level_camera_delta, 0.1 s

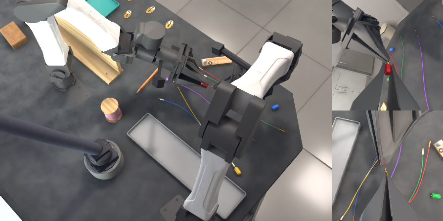R 46 955 549, -55 82 15, 28 2 96, 2. L 10 951 559, 91 31 -29, -39 87 -29, 11. Camera 1073, -8 89 45, 100 9 0

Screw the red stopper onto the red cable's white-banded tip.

R500500500500500500498 L502501499499501496498
